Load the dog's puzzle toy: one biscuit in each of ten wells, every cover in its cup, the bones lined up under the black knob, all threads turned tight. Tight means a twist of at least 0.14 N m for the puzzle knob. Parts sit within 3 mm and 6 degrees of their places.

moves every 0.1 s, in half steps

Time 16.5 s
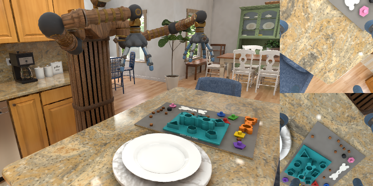C518 R494547527500600500567500574196t500390679i609500679m500609679r391500679e400490484 L604550607500600500433500426195t500610679i610500679m500390679r390500679e574496706

R497498500 L497498500
B500500496
B502500487
B503500474
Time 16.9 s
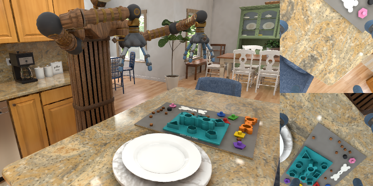C518 R491547525500600500569500573196t500390679i609500679m500609679r391500679e397490484 L604550602500600500431500427195t500610679i610500679m500390679r390500679e575496703

B505501461
B506501450
B508501441
B508500434
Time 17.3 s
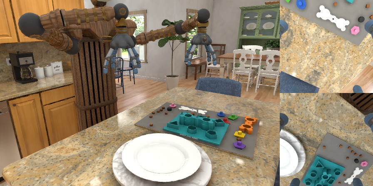C518 R474547512499600500579500561196t500390679i609500679m500609679r391500679e376490486 L597550569499600500421500439195t500610679i610500679m500390679r390500679e584496677

B508500428
B507500424
B507500424
B507500427
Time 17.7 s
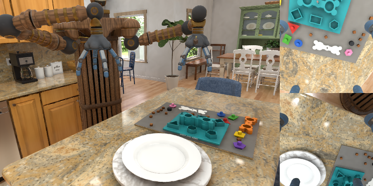C518 R444547499500600500591500541196t500390679i609500679m500609679r391500679e342490496 L577550527500600500409500459195t500610679i610500679m500390679r390500679e588495636

R493500506 B507500432
B507500438
B506500447
B505500458
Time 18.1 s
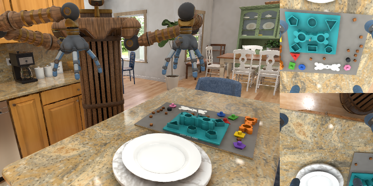C518 R418547494500600500597500524196t500390679i609500679m500609679r391500679e316490511 L554549499500600500403500476195t500610679i610500679m500390679r390500679e585495601

B504500470
B502500482
hold
hold
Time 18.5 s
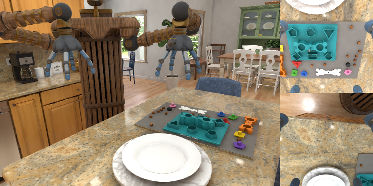C518 R412547494500600500598500520196t500390679i609500679m500609679r391500679e309490516 L548550492500600500402500480195t500610679i610500679m500390679r390500679e583495590

hold
hold
hold
L494498501
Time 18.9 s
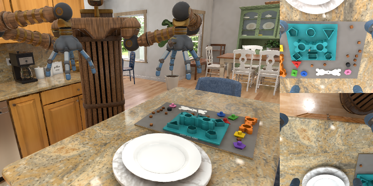C518 R412547494500600500598500520196t500390679i609500679m500609679r391500679e309490516 L548550492500600500402500480195t500610679i610500679m500390679r390500679e583495590

hold
hold
hold
L516510493t500496500i495500500m500504500r505500500
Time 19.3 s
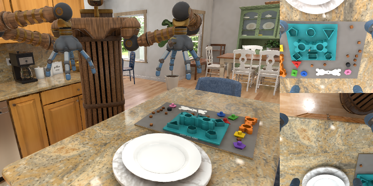C518 R412547494500600500598500520196t500390679i609500679m500609679r391500679e309490516 L549550492500600500402500480195t500610679i610500679m500390679r390500679e583495590

L538522481t500490500i490500500m500510500r510500500
L561534468t500488500i488500500m500512500r512500500
L579542459t500490500i489500500m500511500r511500500
L585548457t500494500i489500500m500511500r511500500e490532466
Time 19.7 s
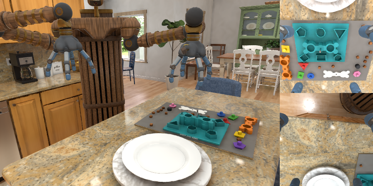C518 R412547494500600500598500520196t500390679i609500679m500609679r391500679e309490516 L564558484499600501402499480172t500596679i595500679m500405679r405500679e583501587

L586550455t500495500i489500500m500511500r511500500e486532463
L585550457t500495500i489500500m500511500r511500500e482534452
L583550456t500493500i490500500m500510500r510500500e478536451
L583552456t500492500i496500500m500504500r504500500e473538446
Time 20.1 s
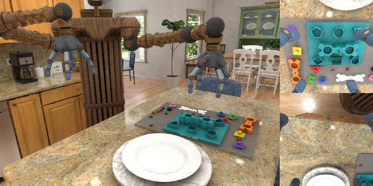C518 R412547494500600500598500520196t500390679i609500679m500609679r391500679e309490516 L581568475499600501402499480154t500590679i583500679m500416679r417500679e580507580

L581554458t500492500i496500500m500504500r504500500e467538437
L567552466t500501500i495500500m500504500r505500500
L549546476t500490501i478500499m500522499r522500499
L525526488t500498500i499500500m500501500r500500499
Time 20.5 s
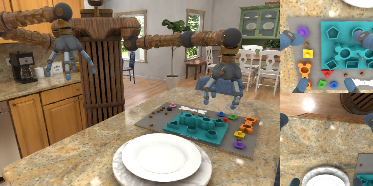C518 R412547494500600500598500520196t500390679i609500679m500609679r391500679e309490516 L597580467499600501402499480131t500580680i570500679m500430679r430500679e575513571

L504508499t500492500i496500500m500504500r504500500
Lt500501499i511500500m500490500r489500500
hold
hold
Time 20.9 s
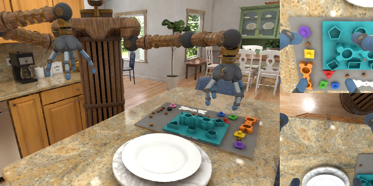C518 R412547494500600500598500520196t500390679i609500679m500609679r391500679e309490516 L597581467500600500402500480137t500579679i577500679m500423679r423500679e575514571

hold
L494498501
L491496502m500499500
hold
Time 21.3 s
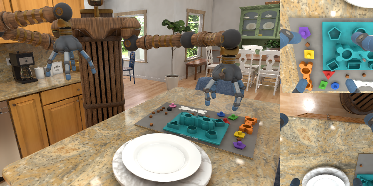C518 R412547494500600500598500520196t500390679i609500679m500609679r391500679e309490516 L596581466500600500402500480139t500580679i580500679m500421679r420500679e575514570

hold
hold
hold
L499504518500506500500t500495500i495500500m500505500r505500500
L500512535498510500500t500489500i489500500m500510500r511500500
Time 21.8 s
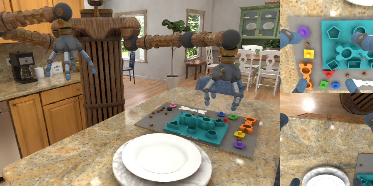C518 R412547494500600500598500520196t500390679i609500679m500609679r391500679e309490516 L597582469500600500401500483135t500577679i577500679m500423679r423500679e576514572

L501518549498514500500t500488500i488500500m500512500r512500500
L502520555500520500500t500490500i488500500m500512500r512500500e520514534
L503522562500524500500t500489500i488500500m500512500r512500500e522512537
L504526566500524500500t500489500i488500500m500512500r512500500
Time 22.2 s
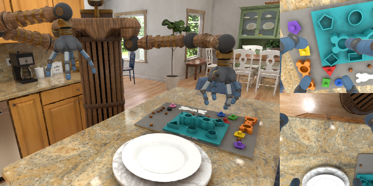C518 R412547494500600500598500520196t500390679i609500679m500609679r391500679e309491516 L598587481501600499400501498105t500562679i562500679m500438679r438500679e583516585

L503528570500524502500t500488500i488500500m500512500r512500500
L503528570502526502500t500488500i488500500m500512500r512500500
L503530572502526500500t500488500i488500500m500513500r512500500
L503530570500526500500t500488500i488500500m500513500r512500500e516522548
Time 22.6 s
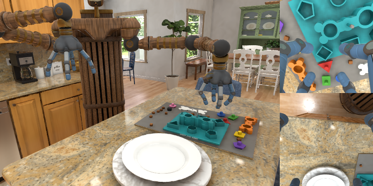C518 R412547494500600500598500520196t500390679i609500679m500609679r391500679e309491516 L599593494501600500401501515079t500549679i550500679m500450679r450500679e589521600

L503530570500526500500t500488500i488500500m500513500r512500500e514518547
L503530572502526500500t500488500i487500500m500513500r512500500e511518551
L503532572502526502500t500488500i487500500m500513500r512500500e509522548
L505532570502526502500t500488500i487500500m500513500r512500500
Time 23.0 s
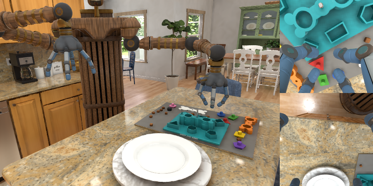C518 R412547494500600500598500520196t500390679i609500679m500609679r391500679e309491516 L600600509500600499406500535048t500533679i535500679m500466679r464500679e593523615

L504534568500524500500t500494500i489500500m500506500r512500500
L503534564500524500500t500494499i494500499m500507499r506500499
L504532558500520500500t500499499i498500499m500503499r502500499
L503530549502516500500t500494497i492500496m500510496r507500496e500518524
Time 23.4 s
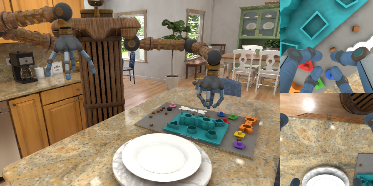C518 R412547494500600500598500520196t500390679i609500679m500609679r391500679e309491516 L602608524500600499415501552030t500525678i525500679m500475679r474500678e594528628

L501528539502510500500t500499500i499500500m500502500r502500500e499514516
L499522526t500497499i494500497m500506497r506500498e499516506
L497512516t500491495i486500492m500514492r514500493e499516496
L497502506500500500500t500501501i502500501m500497501r499500501e499504492
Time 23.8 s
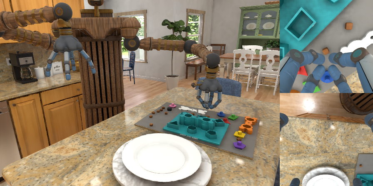C518 R412547494500600500598500520196t500390679i609500679m500609679r391500679e309491516 L602613528500600500417500555012t500518675i514500673m500486673r485500674e594530633

Lt500499500i499500500m500501500r501500500e500502488
Lt500496499i495500498m500506498r506500498
L498496502500498500500t500503502i505500503m500494503r495500503
L498500502500488500500m500492504
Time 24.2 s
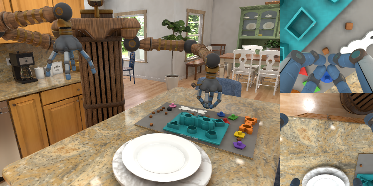C518 R412547494500600500598500520196t500390679i609500679m500609679r391500679e309491516 L602613528500600500416500554017t500520677i517500676m500483676r483500676e594530634

L498504502500476500500
L498508502500470500500i504500502
L498510500500468500500
L498514500500468500500
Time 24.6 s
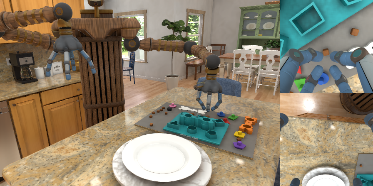C518 R412547494500600500598500520196t500390679i609500679m500609679r391500679e309491516 L602615528500600500406500533027t500524679i523500679m500477679r477500679e594532633

L498514502500468500500
L498516502500470498500e497514481
L498520502500472498500e497514481
L496534501498482500500e497522483
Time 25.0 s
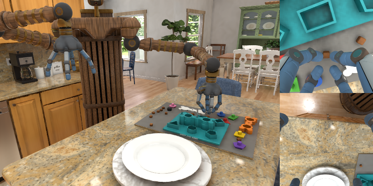C518 R412547494500600500598500520196t500390679i609500679m500609679r391500679e309490516 L603620528500600500401500512028t500524679i523500679m500477679r477500679e593534633

L496548501
L498536502
L498518502t500497500i497500500m500503500r503500500
L498506502t500495500i495500500m500505500r505500500
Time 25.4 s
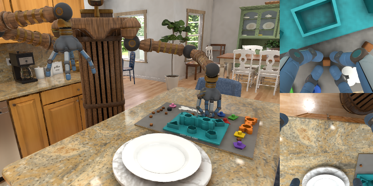C518 R412547494500600500598500520196t500390679i609500679m500609679r391500679e309491516 L603627528500600500401500511025t500522679i522500679m500478679r478500679e593539632

Lt500495500i495500500m500505500r505500500
Lt500495500i494500500m500505500r506500500
Lt500498498i496500497m500504497r504500497
Lt500495497i491500495m500509495r509500495
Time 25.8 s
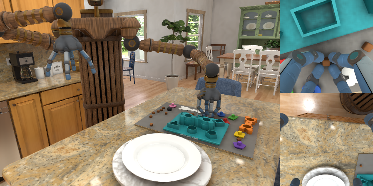C518 R412547494500600500598500520196t500390679i609500679m500609679r391500679e309491516 L602627528500600500401500511021t500520679i520500680m500480679r480500680e593539632

Lt500492495i487500492m500513492r513500492
L498496502i488500493r512500493
L496478501m500511494
L492456497500498500500
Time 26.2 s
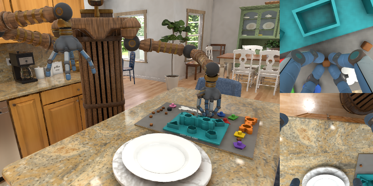C518 R412547494500600500598500520196t500390679i609500679m500609679r391500679e309491516 L602624528500600499401500511019t500519679i519500678m500481678r481500678e593538633

L476440477500490500500e503474462
L453438455500482500500e501476439
L438452438500476500500e497486426
L437472436500474500500e494494422
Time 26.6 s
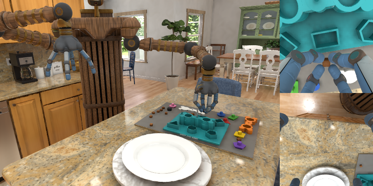C518 R412547494500600500598500520196t500390679i609500679m500609679r391500679e309491516 L592613517500600499400500497019t500519679i519500678m500481678r481500678e593533625

L449496448500480500500
L465512467500488500500
L482520489500494500500
L494516499
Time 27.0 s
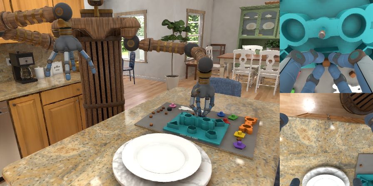C518 R412547494500600500598500520196t500390679i609500679m500609679r391500679e309490516 L586616511500600500401500488019t500519679i519500678m500481678r481500678e592534616

L497510504
hold
hold
hold
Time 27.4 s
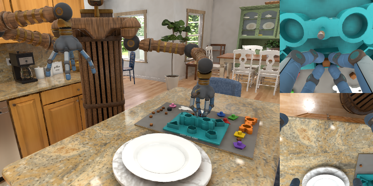C518 R412547494500600500598500520196t500390679i609500679m500609679r391500679e309491516 L586617511500600500401500488019t500519679i519500678m500481678r481500678e592535616

L498498500
L498498500t500494497i492500496m500508496r509500496
Lt500498499i497500499m500503499r503500499
Lt500501500i501500500m500499500r499500500
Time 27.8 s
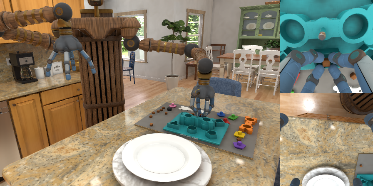C518 R412547494500600500598500520196t500390679i609500679m500609679r391500679e309491516 L587617510500600500401500488020t500520679i520500679m500480679r480500679e592535616

Lt500501500i501500500m500499500r499500500
Lt500502499i502500499m500498499r498500499
Lt500502499i502500499r498500499
Lt500502500m500498500
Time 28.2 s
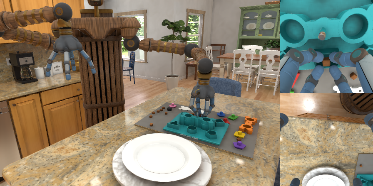C518 R412547494500600500598500520196t500390679i609500679m500609679r391500679e309491516 L586617510500600500401500488024t500522678i522500678m500478678r478500678e592535616

Li501500500r499500500
L497496504i501500501r499500501
L496480509500504500500
L495464517500510500500t500498500i499500500m500502500r502500500
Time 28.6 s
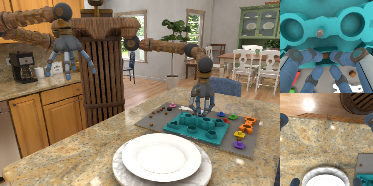C518 R412547494500600500598500520196t500390679i609500679m500609679r391500679e309491516 L586614512500600500400500491026t500523679i523500679m500477679r477500679e592535616

L494466533500520500500t500498499i497500499m500503499r503500499
R495500503 L491478547500532500500t500495497i492500496m500508496r508500496e505490529
L490488553500538500500t500499500i499500500m500501500r501500500e504490531
L491494551500538500500t500498499i497500498m500503498r504500498e504492535
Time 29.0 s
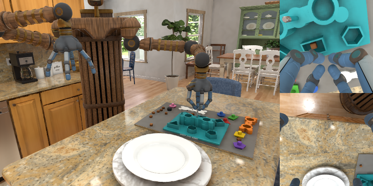C518 R412547494500600500598500520196t500390679i609500679m500609679r391500679e309491516 L585610521500600500401501515019t500520677i519500677m500482677r481500677e594531625

L489498551500538500500t500496498i494500497m500506497r506500497
L491498551502538500500t500501502i502500502m500497502r497500502
L491500551502536500500t500501501i501500501m500499501r499500501
L491504551500536502500t500499499i498500499m500502499r503500499
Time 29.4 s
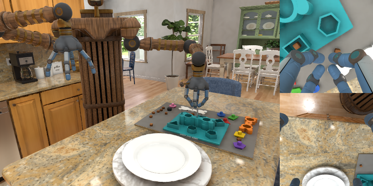C518 R412547494500600500598500520196t500390679i609500679m500609679r391500679e309491516 L583610532500600499409501542018t500519678i518500677m500482677r482500677e594530636

L489508549500532502500t500502501i503500502m500497502r497500502
L490510543502524500500i504500502r496500502e498502520
L493508525502512500500t500503502e499502504
Le500504490
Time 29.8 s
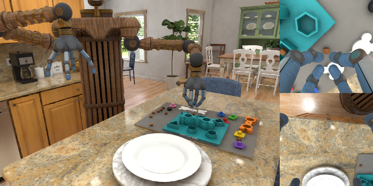C518 R412547494500600500598500520196t500390679i609500679m500609679r391500679e309491516 L582612539500600500417500555022t500521679i521500679m500479679r479500679e593530643

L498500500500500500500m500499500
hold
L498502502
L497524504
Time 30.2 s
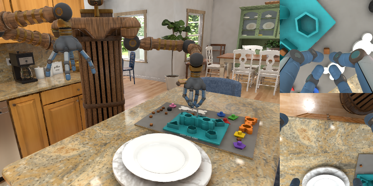C518 R412547494500600500598500520196t500390679i609500679m500609679r391500679e309491516 L582613539500600500417500555023t500521679i521500679m500479679r479500679e593530643

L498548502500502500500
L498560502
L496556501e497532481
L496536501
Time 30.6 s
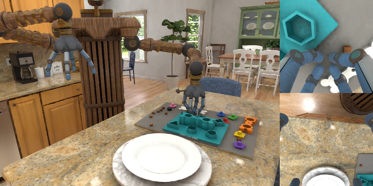C518 R412547494500600500598500520196t500390679i609500679m500609679r391500679e309491516 L582626539499600500417499556023t500521679i521500679m500479679r479500679e593537642

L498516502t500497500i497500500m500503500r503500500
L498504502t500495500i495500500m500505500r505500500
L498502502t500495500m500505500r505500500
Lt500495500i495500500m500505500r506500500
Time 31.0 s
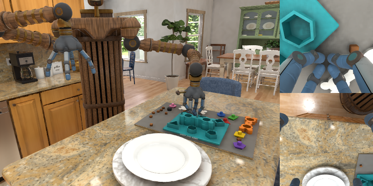C518 R412547494500600500598500520196t500390679i609500679m500609679r391500679e309491516 L582627539500600500417500556014t500516679i517500679m500483679r483500679e593538642

Lt500495500i495500500m500505500r506500500
Lt500495500i495500500m500506500r506500500
Lt500495500i494500500m500506500r506500500
L498496502t500503499i502500499m500498499r497500499
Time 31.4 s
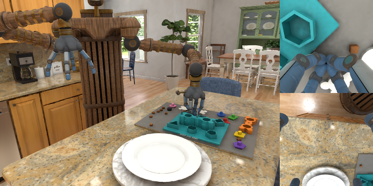C518 R412547494500600500598500520196t500390679i609500679m500609679r391500679e309491516 L582627539500600500417500556005t500512680i513500680m500488680r488500681e593538642

L498488502t500509499i508500499m500491499r490500498
L498476502t500513500i511500499m500489499r488500498
L502454502t500508500r491500500
L508434503e505466495
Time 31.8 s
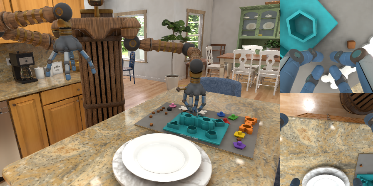C518 R412547494500600500598500520196t500390679i609500679m500609679r391500679e309491516 L583620539500600500417500556026t500523679i523500679m500478679r477500678e593536643

L514414503e506452491
L518404503e505450495
L516418503e503460492
L512442502
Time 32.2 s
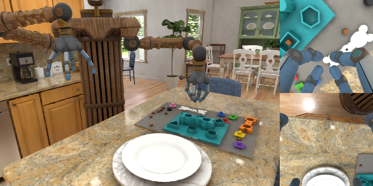C518 R412547494500600500598500520196t500390679i609500679m500609679r391500679e309491516 L587602539500600500417500556027t500523679i524500679m500477679r477500678e594525644

L506470501
L502490502
hold
hold
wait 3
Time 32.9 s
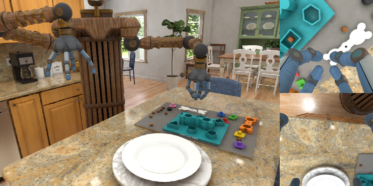C518 R412547494500600500598500520196t500390679i609500679m500609679r391500679e309491516 L588600539500600500417500556027t500523679i524500679m500477679r477500678e594523644

hold
hold
L483504515500514500500
L467510526500530500500
L460516531500536500500
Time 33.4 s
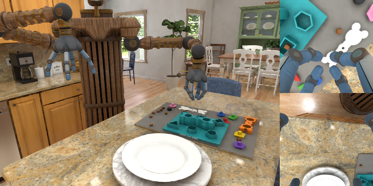C518 R412547494500600500598500520196t500390679i609500679m500609679r391500679e309491516 L583601542500600500426500567027t500523679i524500679m500477679r477500678e593524647

L460522529500536500500
L460526527500536500500e499514508
L460530527500536500500e499512508
L460532529500534500500
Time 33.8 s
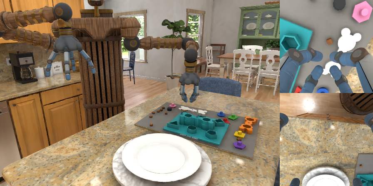C518 R412547494500600500598500520196t500390679i609500679m500609679r391500679e309491516 L575608548500600500447500585027t500523679i524500679m500477679r477500678e593526651

L462536528500532500500
L476548518500520500500
L491558506t500499500i498500500m500502500r502500500
L498564502t500497499i496500498m500505498r504500498e499536484
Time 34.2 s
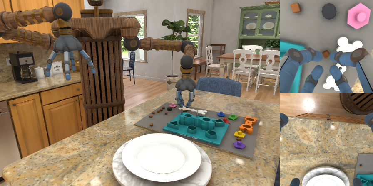C518 R412547494500600500598500520196t500390679i609500679m500609679r391500679e309491516 L572617551500600500458500591027t500523679i524500679m500477679r477500679e592532654

L498560500t500499500i498500500m500501500r501500500
L498540502t500498499i497500498m500503498r503500498
L498518502t500499501i500500501m500501501r500500501
L497504504t500496501i497500501m500503501r503500501
